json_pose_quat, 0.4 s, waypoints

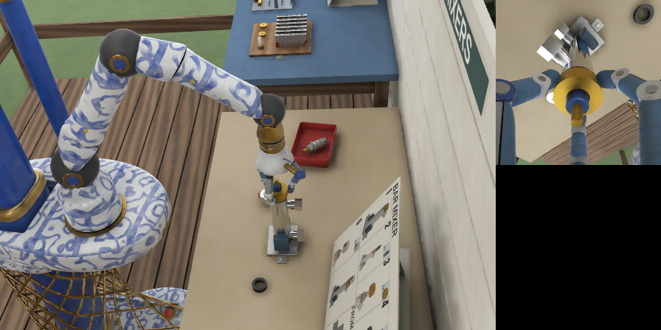R 515 117 202, 1 0 -100, -91 -41 -1, 44, tips 0 -30 146, 25 15 146, -26 16 146. Base. Camera 800 -828 1227, -26 68 -68, 96 25 -11
{"arm": {"position": [0.515, 0.117, 0.202], "rotation": [0.001, -0.840, 0.542, -0.004], "gripper": 0.044, "thumb": [0.000, -0.030, 0.146], "index": [0.025, 0.015, 0.146], "middle": [-0.026, 0.016, 0.146]}, "base": [0.000, 0.000, 0.000]}

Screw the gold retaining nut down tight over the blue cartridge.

{"arm": {"position": [0.514, 0.119, 0.204], "rotation": [0.002, -0.916, 0.401, -0.006], "gripper": 0.050, "thumb": [0.000, -0.033, 0.146], "index": [0.028, 0.017, 0.146], "middle": [-0.029, 0.018, 0.146]}}
